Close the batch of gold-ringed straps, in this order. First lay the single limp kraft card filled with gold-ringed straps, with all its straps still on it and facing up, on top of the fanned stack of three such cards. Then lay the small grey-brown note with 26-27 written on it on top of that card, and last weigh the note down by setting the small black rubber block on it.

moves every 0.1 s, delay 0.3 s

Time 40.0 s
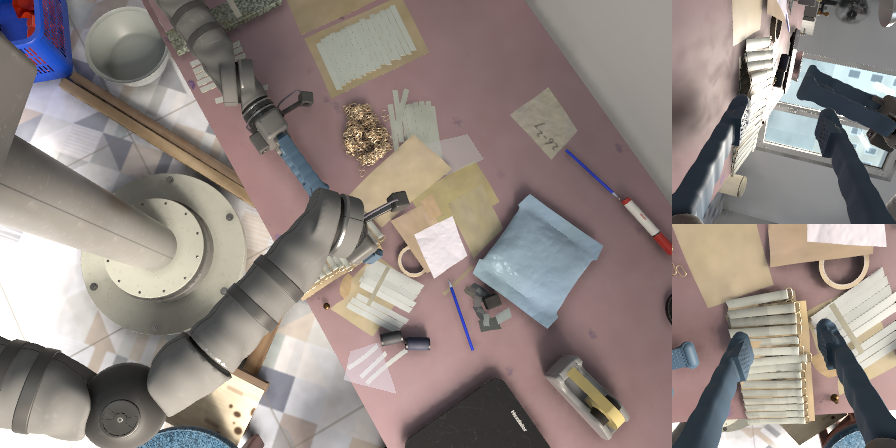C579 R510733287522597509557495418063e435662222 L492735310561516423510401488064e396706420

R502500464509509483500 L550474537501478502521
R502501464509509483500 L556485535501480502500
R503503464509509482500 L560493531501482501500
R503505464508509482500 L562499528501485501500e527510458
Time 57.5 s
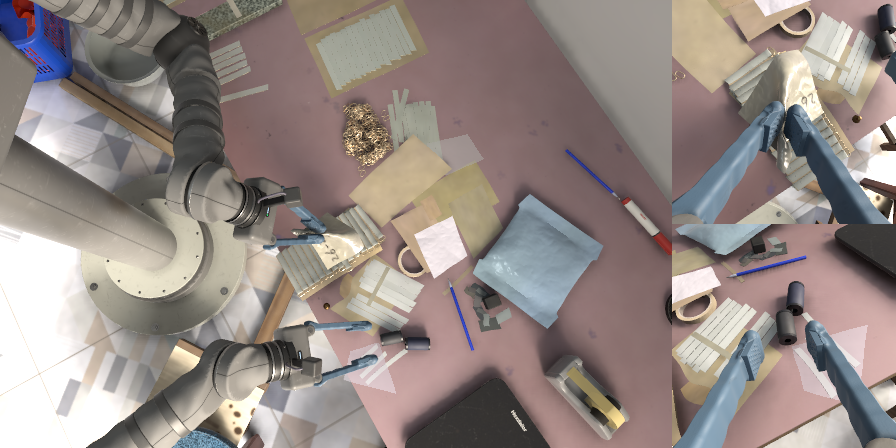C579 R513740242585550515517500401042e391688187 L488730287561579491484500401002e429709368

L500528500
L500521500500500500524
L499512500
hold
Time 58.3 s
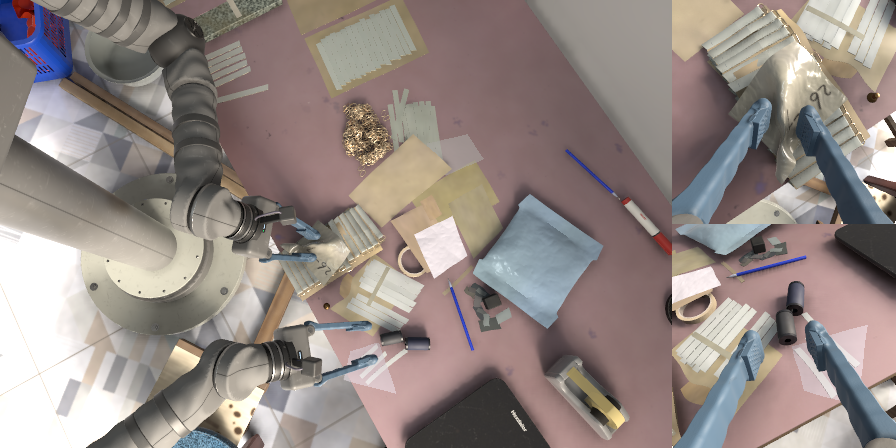C579 R513740242585550515517500401042e391688187 L487744286561579491485500401026e427710372

hold
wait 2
L497488500
L494476502500500500540
L493466510500501501540
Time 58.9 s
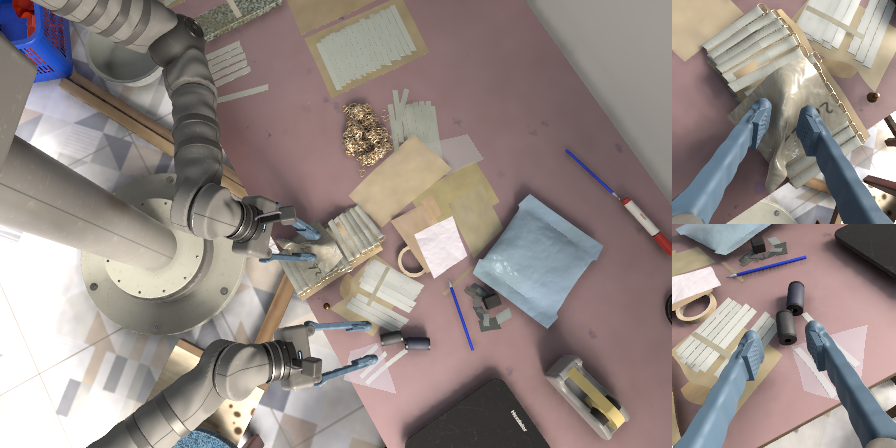C579 R513740242585550515517500401042e391688187 L487744286561579491484500401026e427710372

L495465522500501502540
L500469539501501503540
L504474553501501504540
L506478562502502505540
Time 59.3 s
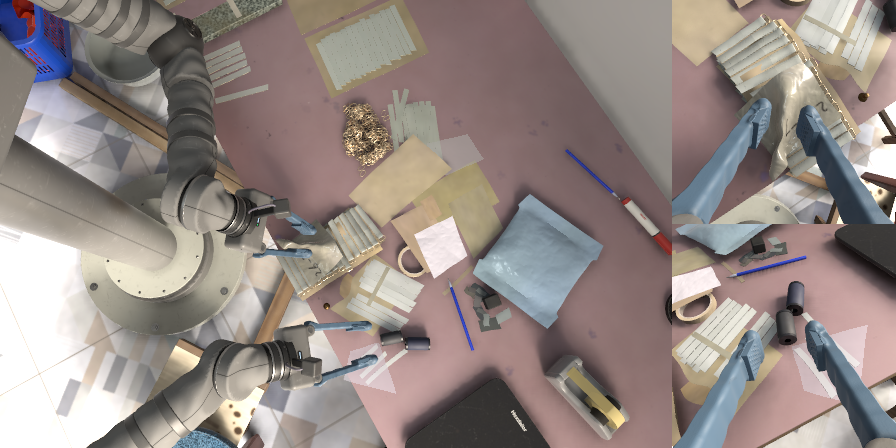C579 R513740242585550515517501401042e391688187 L485734289560580490484500401026e426711372

L507480565502502506526
L507480564502502506500
L507481562502502506500e498485547
L505483553501501505500
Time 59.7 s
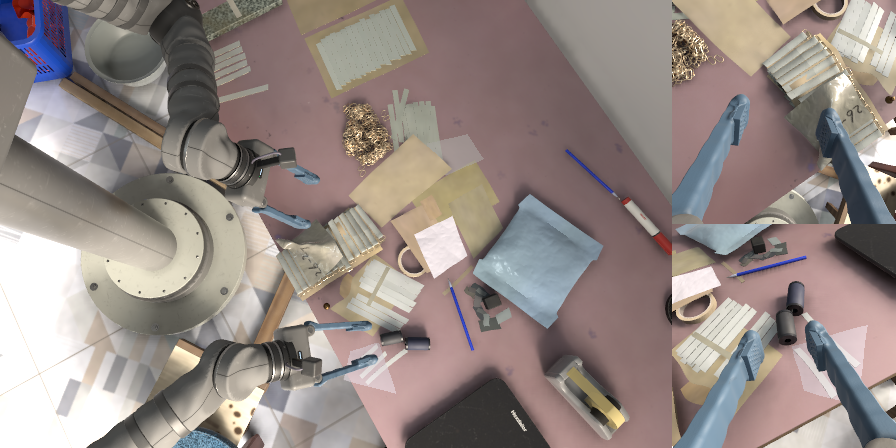C579 R513740242585550515517501401042e391688187 L486726309555583489481500402066e426709387

L504487541501501504500
L503492525
hold
hold
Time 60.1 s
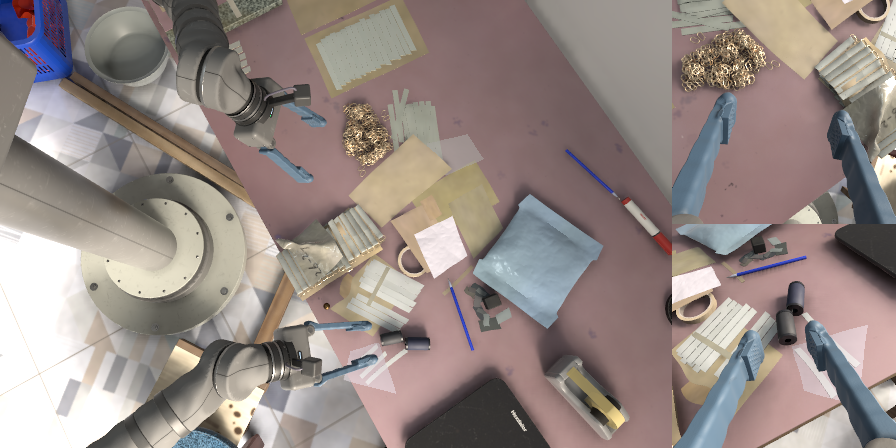C579 R513740242585550515517501401042e391688187 L488720329550586489479500402090e425703402

hold
R510504502500499498493
R520509503500499495500
R525513504501499494500
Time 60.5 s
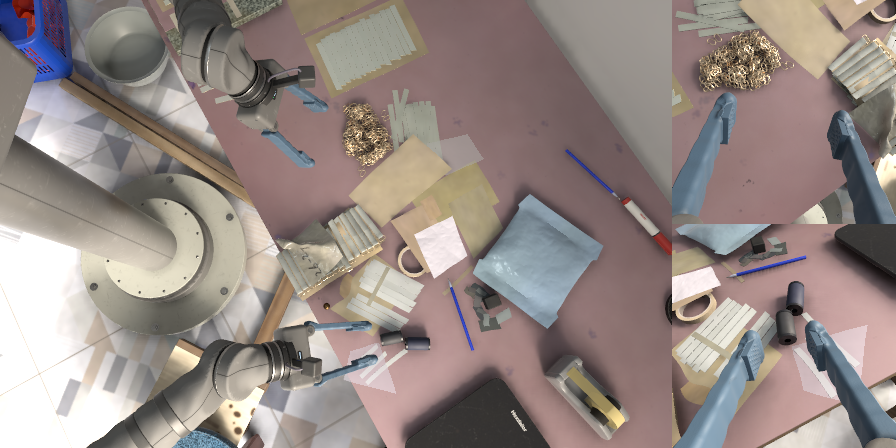C579 R513740242585550515517500401042e391688187 L488719332549587489479500402090e425702405

R523515504501499495500
R516515503
R510513503
R504508501
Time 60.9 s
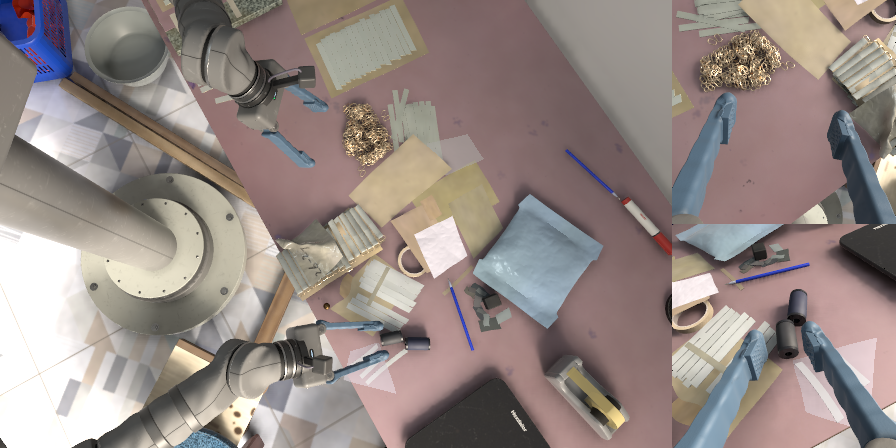C579 R521744243588545517518500402035e394692192 L488719332549587490479500402090e425702405

R502504500
hold
R500500500500500500483
hold
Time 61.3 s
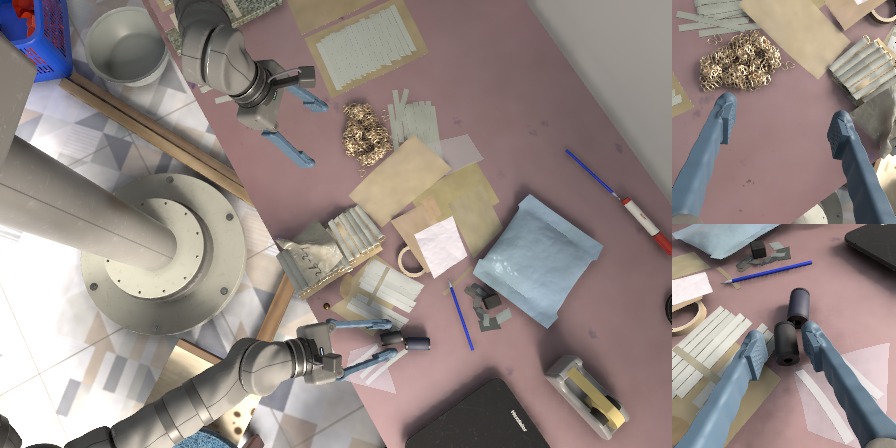C579 R523747244588544517519500402035e395694196 L488719332549587490479500402090e425702405

hold
hold
hold
hold
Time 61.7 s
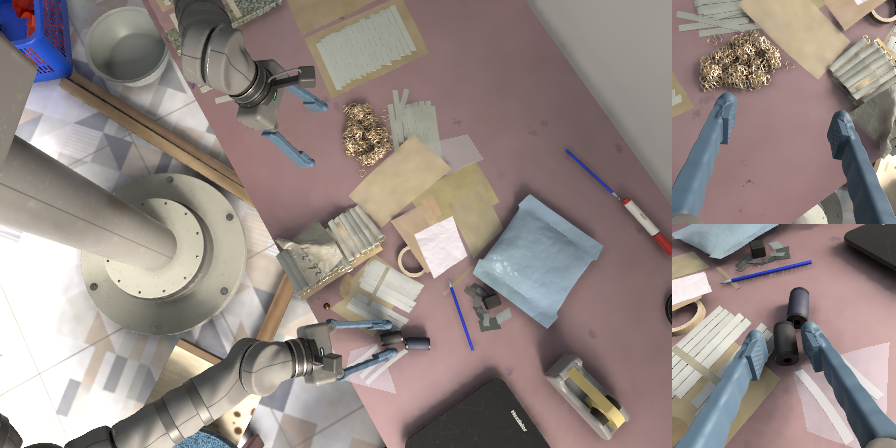C579 R523747244588544517519500402022e395694196 L488719332549587490479500402090e425702405

R500500500500500500496
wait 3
R500499500
R500496500
R499493500
R499490500
R499490499
R499490499
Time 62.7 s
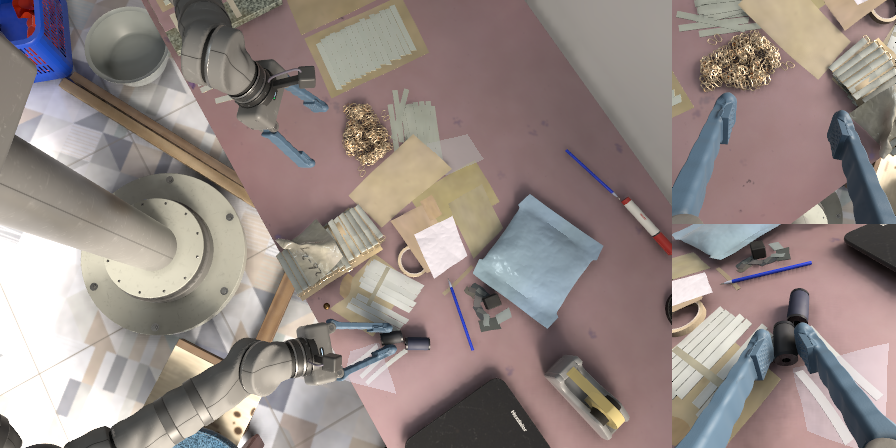C579 R523746244588544517519500402021e395694195 L488719332549587490479500402090e425702405

R498491500
R499494500
hold
R500499500
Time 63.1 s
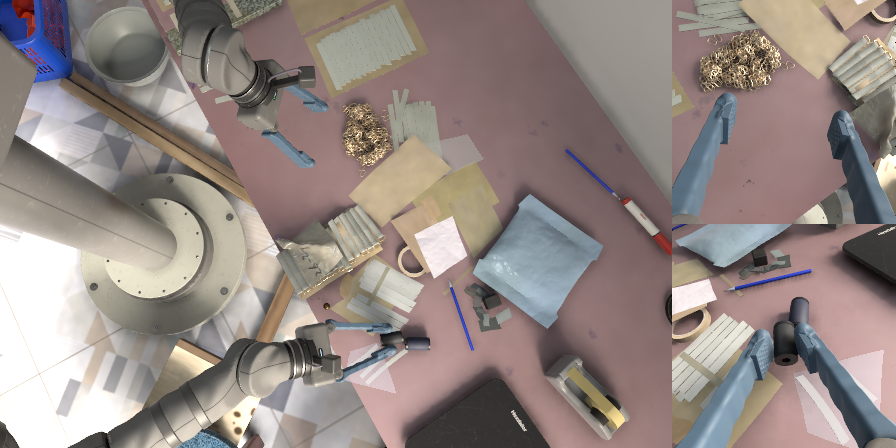C579 R523743244588544517519500402021e395692193 L488719332549587490479500402090e425702405

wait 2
R508493503500500499490
R517487506500501500500
R528488512
R535495517500503501500
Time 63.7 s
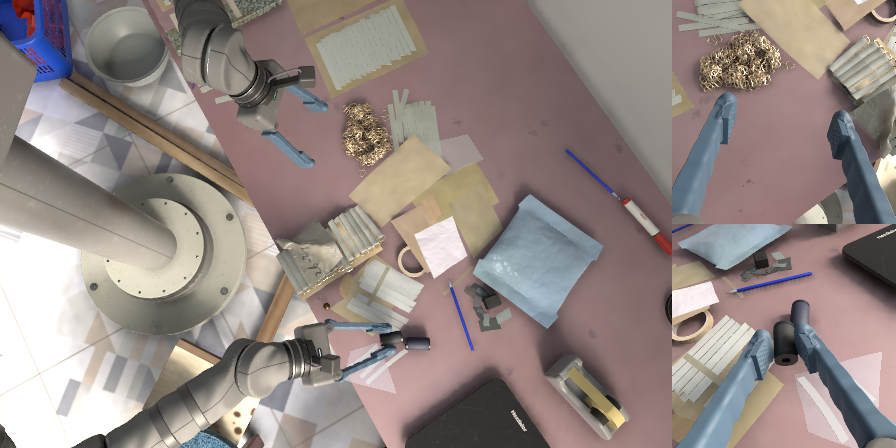C579 R523742244588544517519500402021e396691193 L488719332549587490479500402090e425702405

R540500519500504502500e534500535
R541502520500504502500
R541503520499504502500
R540503520499504501500
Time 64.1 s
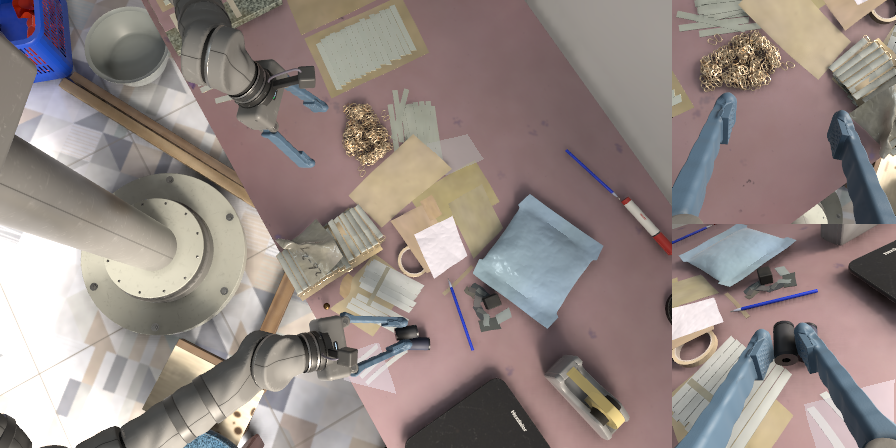C579 R533739248588545515517500401021e406690201 L488719332549587490479500402090e425702405

R535503518499503501500
R527502514500503501500
R516501508
hold
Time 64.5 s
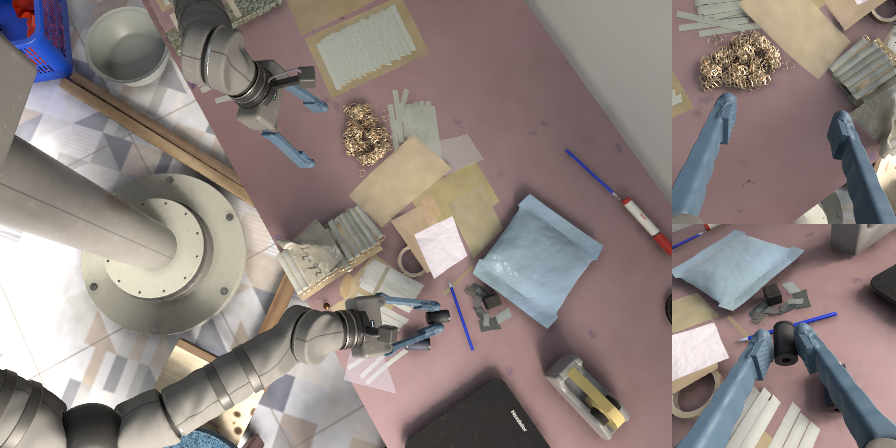C579 R547740256588546511512500401021e418688216 L488719332549587490479500402090e425702405

hold
hold
hold
R509501501
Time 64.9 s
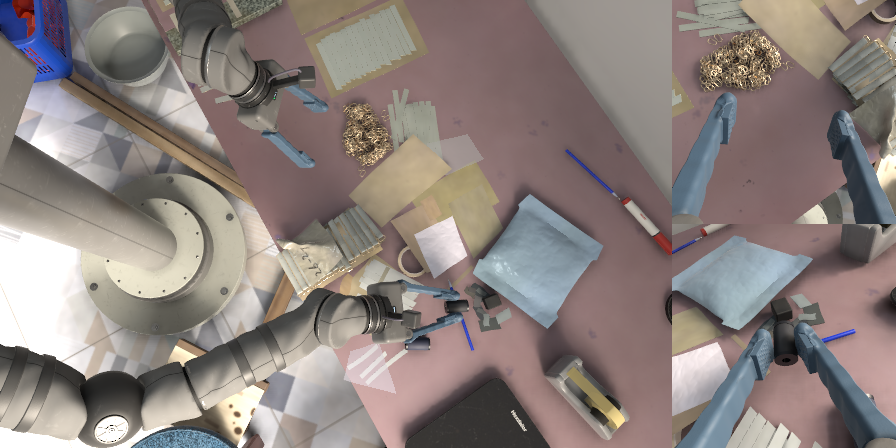C579 R553740258588547509510500401021e422686221 L488719332549587490479500402090e425702405

R518502502
R524502504
R525502504
R523503504
R520504503
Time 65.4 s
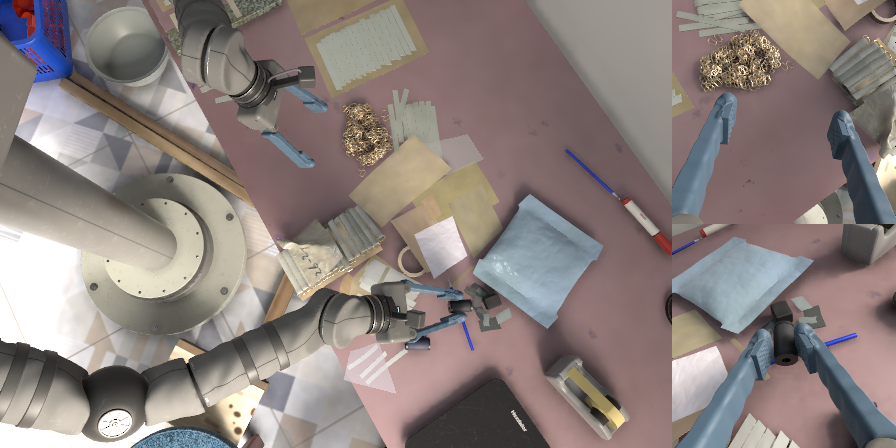C579 R557741259588547510511501401021e426684227 L488719332549587490479500402090e425702405

R513505501
R506505500
R499505499
R496503498
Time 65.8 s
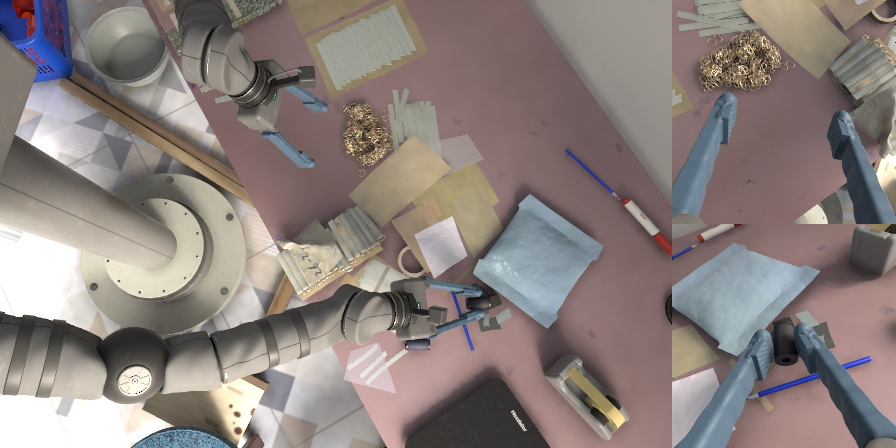C579 R565742260588547510511501401021e433677242 L488719332549587490479500402090e425702405

R493502497
R493502496
R493501496
R493502497
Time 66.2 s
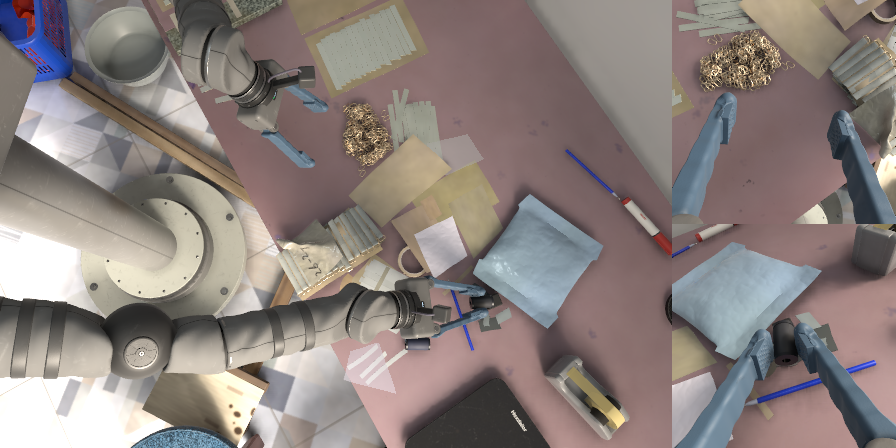C579 R565743260588547509510500401021e432678241 L488719332549587490479500402090e425702405

R493503497
R493502498
R493502497
R491500497
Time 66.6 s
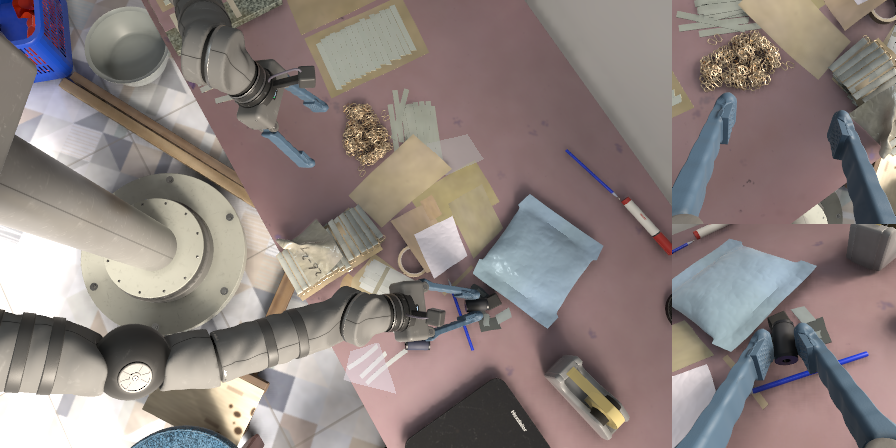C579 R562744259588547509510500401021e429681235 L488719332549587489479500402090e425702405

R488496496
R486490496
R485485495
R486484495
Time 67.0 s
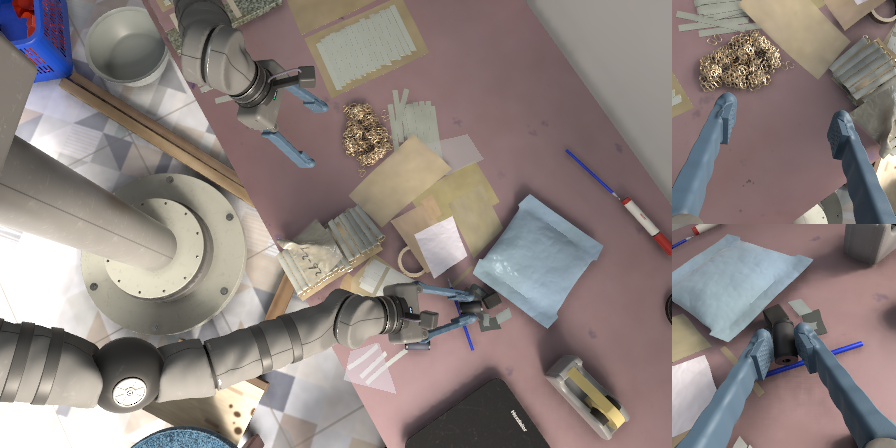C579 R559744258588547509510500401021e426684229 L488719332549587489479500402090e425702405

R490489496
hold
hold
hold
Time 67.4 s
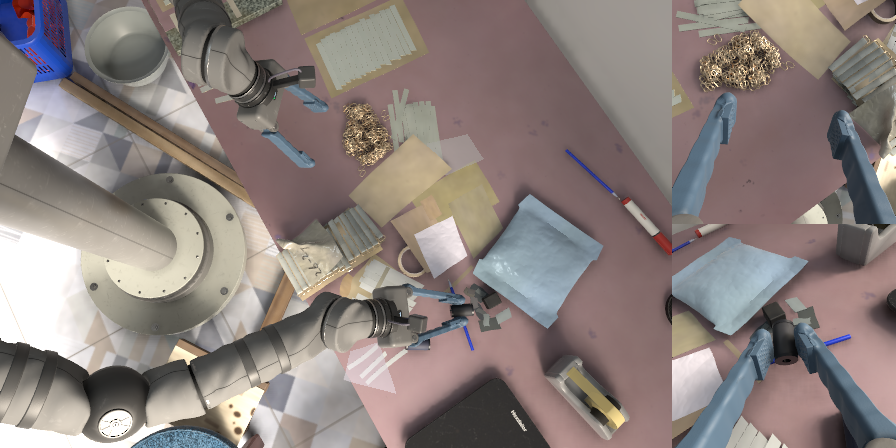C579 R554739256588547509510500401021e422685220 L488719332549587489479500402090e425702405

R507501502
R514503505
R520505507
R521506508
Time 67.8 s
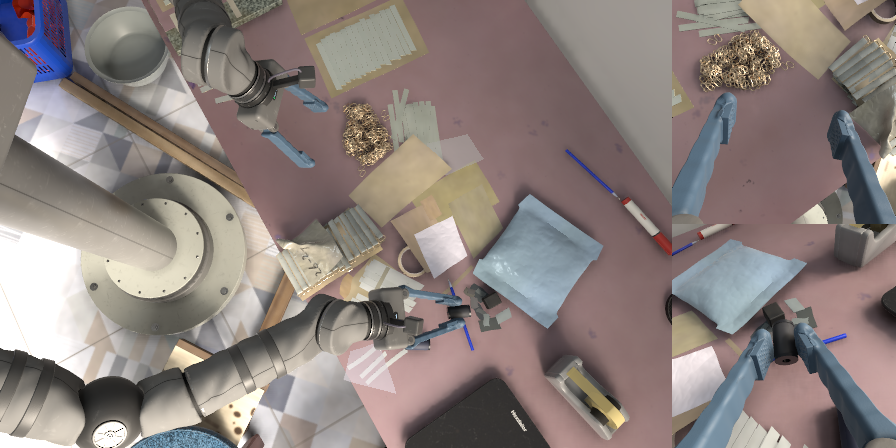C579 R554739256588547509510501401021e422685220 L488719332549587490479500402090e425702405

R522506507
R520507507
R515509506500500501500
R509509503
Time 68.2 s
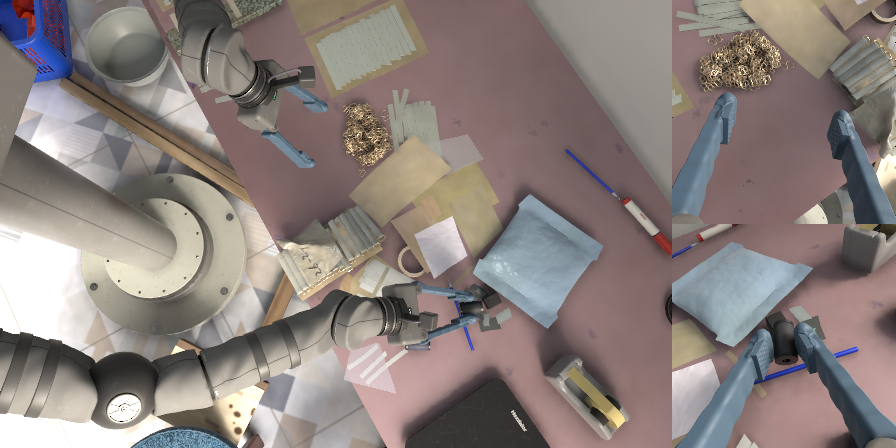C579 R561741259588547510511501401021e429681231 L488719332549587490479500402090e425702405

R504507501
R502503498499501500500
Re501498517
Re501499508
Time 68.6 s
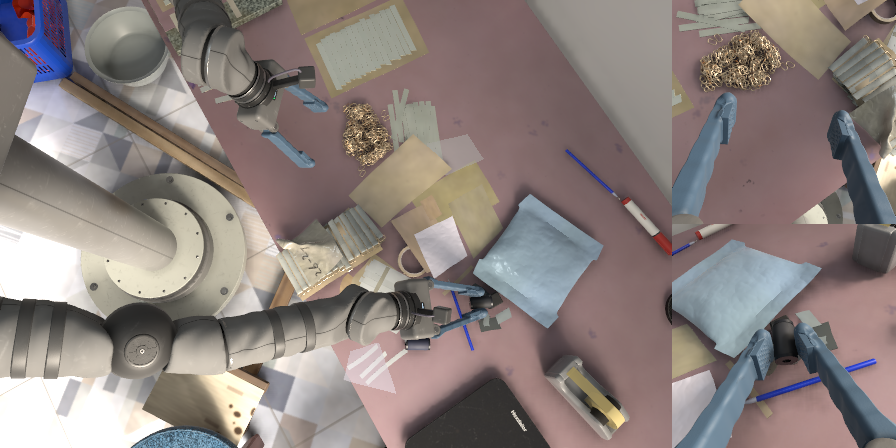C579 R565744260587547510511501401021e434676247 L488719332549587490479500402090e425702405

R499500499500498500500
R498499498500497500500
R497499497500495501500
R496499497500495501500
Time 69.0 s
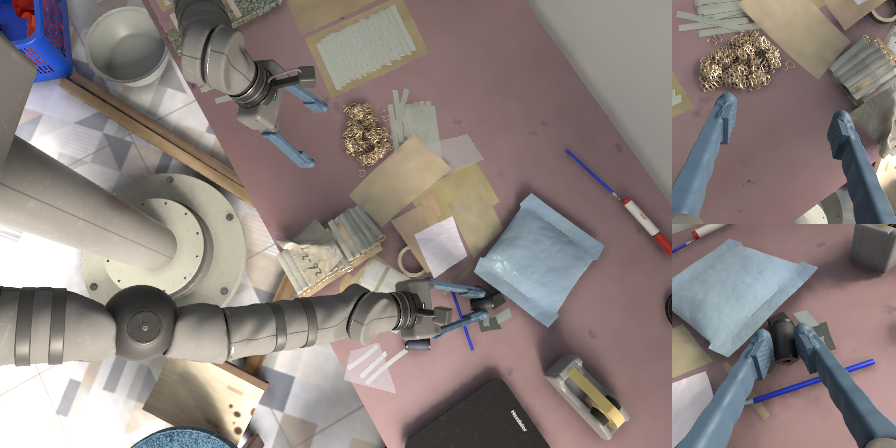C579 R565744260588547510511500401021e434675249 L488719332549587490479500402090e425702405

R496499498500495501500
R496500497500495501500
R496500497500495501500
R496501497500495502500
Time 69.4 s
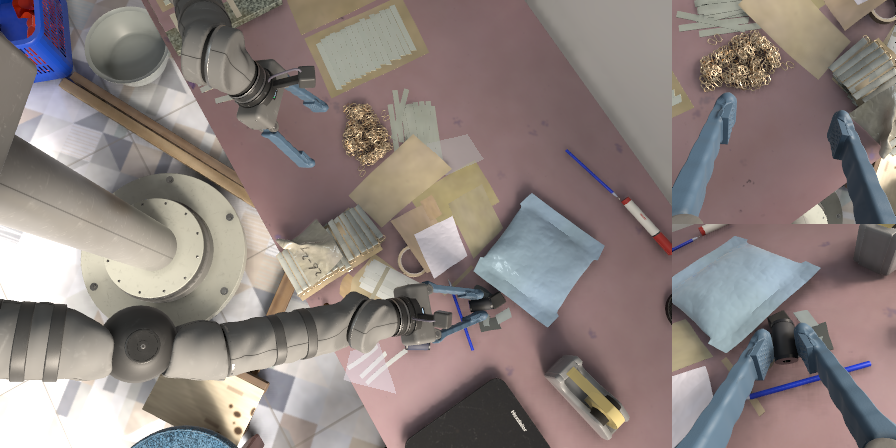C579 R564744259587548514516500401021e434675241 L488719332549587489479500402090e425702405

R495502497500495502500
R496502496500495501500
R497501497500497501500
hold
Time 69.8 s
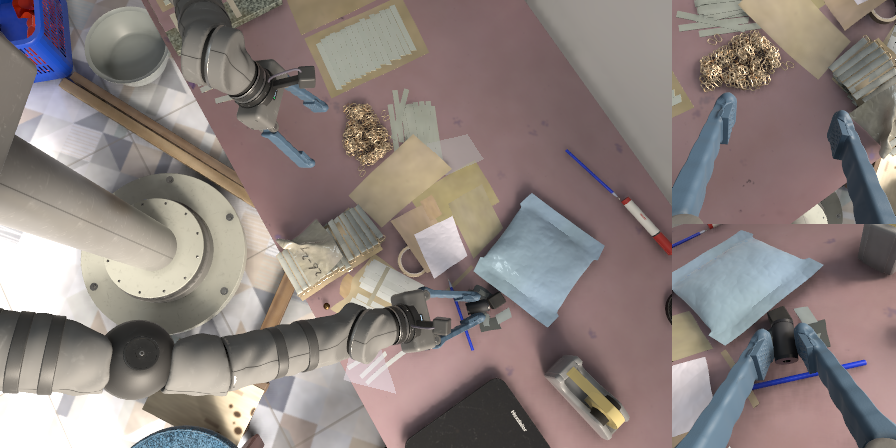C579 R563744258585549520522500403021e435672237 L488719332549587490479500402090e425702405

hold
hold
hold
R496499499 L499501501498499500460
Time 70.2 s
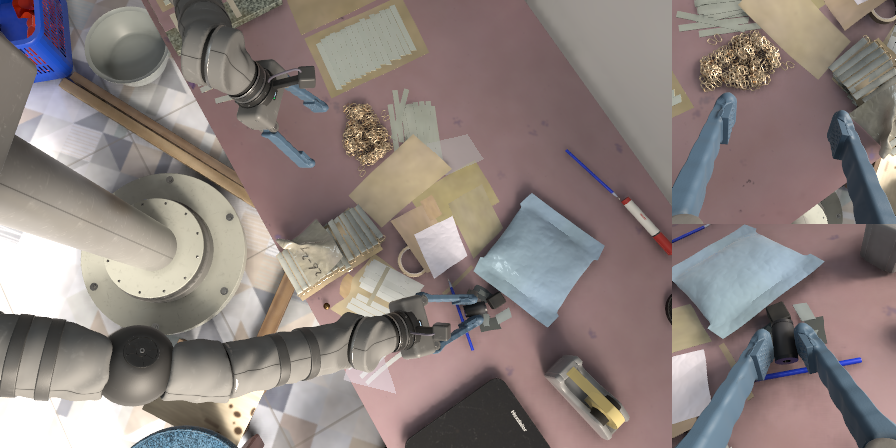C579 R562744257584550522525500403021e435670236 L488719332549587490479500402090e425702405

R493493499 L498502502497497499460
R492486497 L497503503496496499460
R491481497 L497503504495495499460
R481482494500500501500e479508453 L495505506491493499481
R468481489500501502500e470512444 L493507508487489498500
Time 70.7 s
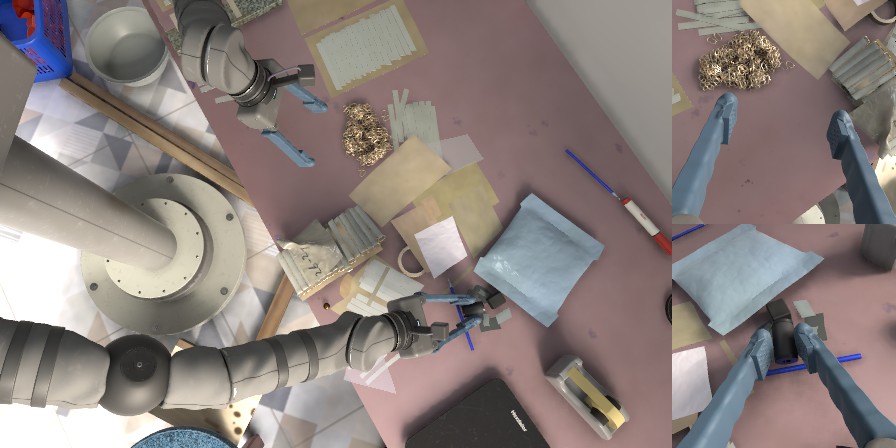C579 R561744257584550521524500403021e433671228 L488719332549586489481498402069e423703406

R456484484499501504500e463512440 L491509510484487497500
R447490481499502505500e461509443 L491509512484486497500
R442498481499502506500e461506449 L491509512484486497500
R441503481499503507500e462503455 L491509512484485496500
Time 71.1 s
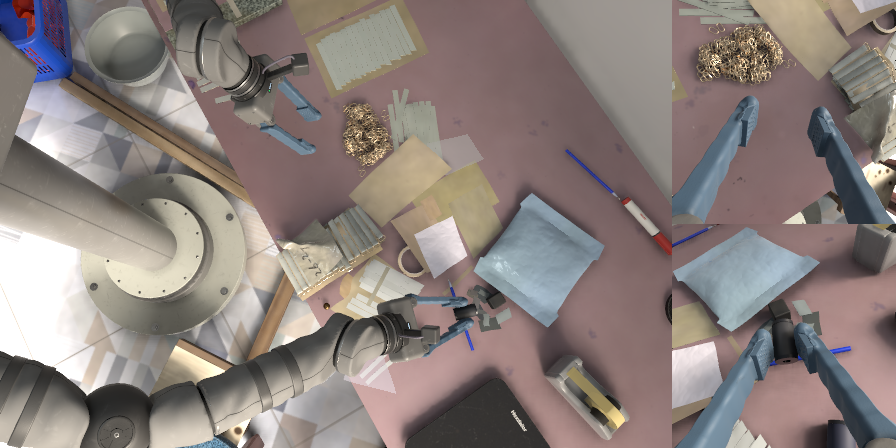C579 R553737254583552520523500403021e424674210 L486721334552584483491486401043e414704412

R447511484499502507500e467504466 L490509511483485496500
R457518487499502506500e473506477 L490509512483486497500
R472526492 L491509512483486497500
R484529497 L491508512483486497500e451502508
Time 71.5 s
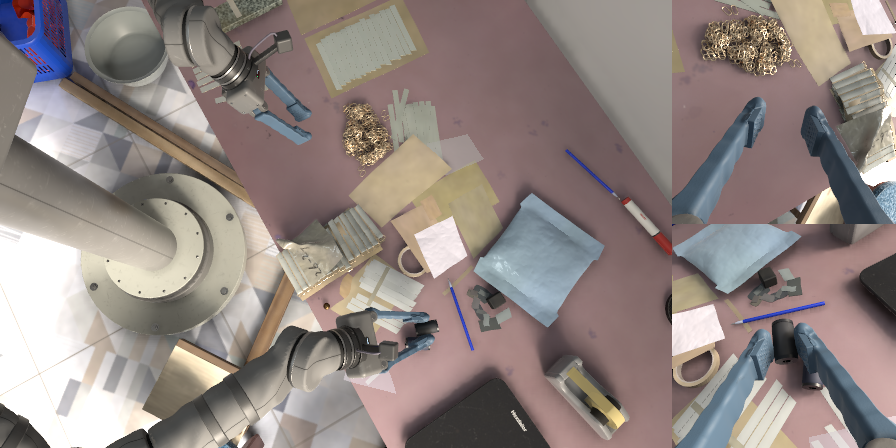C579 R533736247580558516520500402021e411676193 L483725338559577477507466406036e399706418

R494526500 L491509512483486496500
R498520500500500501510 L490509513484486496500
R499511500 L488509513484485497500
L485508514483485497500
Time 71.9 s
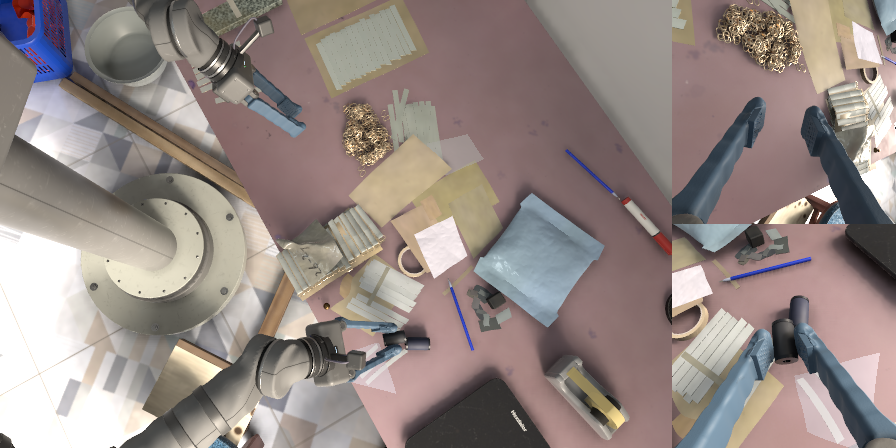C579 R524744244578561515519500402021e406680191 L479728343566570472521447418036e382707422

L481508515483485497500
L477508517483486496500
L472508519484486496500
L468508521484486497500
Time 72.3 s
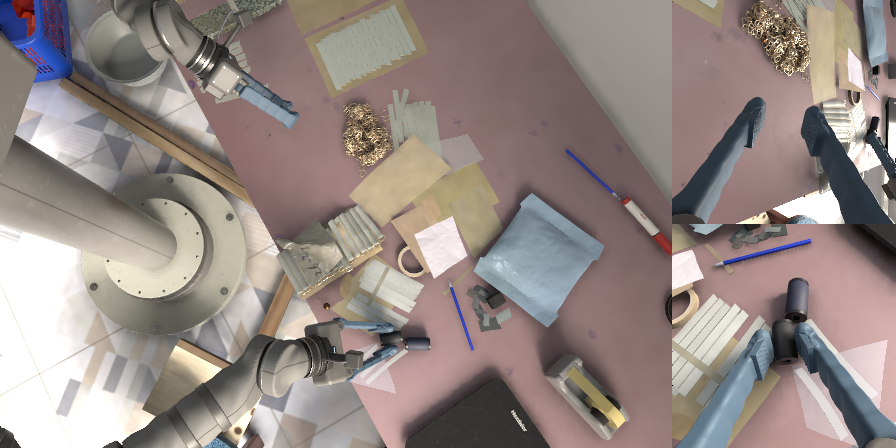C579 R523748244577562515519500402031e406681192 L475731347574561471532431435036e363706421

R499495500 L464508522483485497500e424480473
R497489500 L463508523483485497500e424476467
R495481499 L462508523484485496500
R493476499 L463508523485486496500
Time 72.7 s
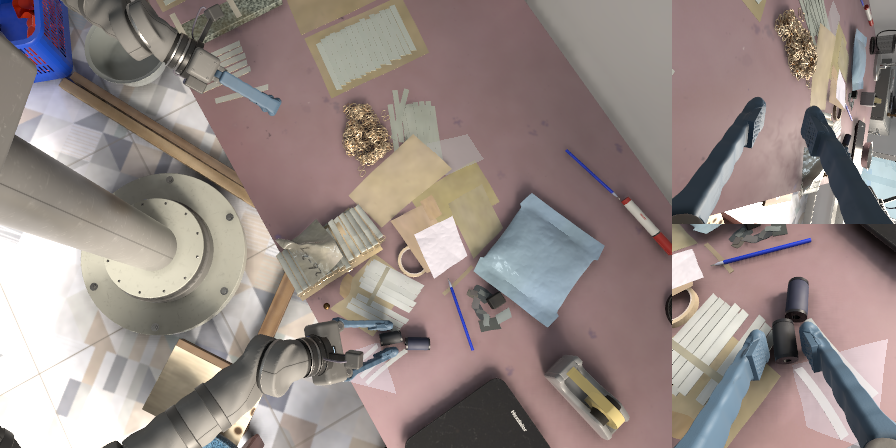C579 R523748244577562515519500402031e406681192 L465733354581552473538418457036e338701416

R493474498 L468507519487488497500
R494475499 L475505515489491498500
R496483499 L485503509493494499500
hold
